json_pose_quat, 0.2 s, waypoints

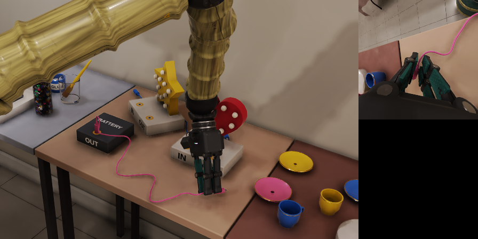R 576 -578 50, -41 -33 -85, 48 72 -51, 13. Camera -335 -832 819, 80 31 -52, 39 -92 5
{"arm": {"position": [0.576, -0.578, 0.050], "rotation": [0.149, -0.300, -0.914, 0.228], "gripper": 0.013}}

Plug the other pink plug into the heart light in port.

{"arm": {"position": [0.587, -0.559, 0.056], "rotation": [0.174, -0.234, -0.918, 0.269], "gripper": 0.000}}
